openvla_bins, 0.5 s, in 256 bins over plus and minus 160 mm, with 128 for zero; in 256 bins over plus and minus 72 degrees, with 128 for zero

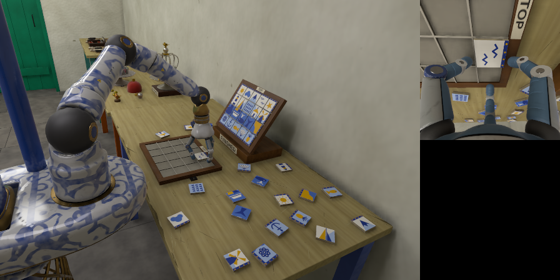R -24 67 1133, 5 93 36, 100 -3 -6, 70, tips 0 -44 146, 38 23 147, -36 21 146. Base. Camera 626, 4 -88 -47

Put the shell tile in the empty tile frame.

137 119 121 129 132 130 129 128 128 128 128 128 128 127 128 128 128 128 128
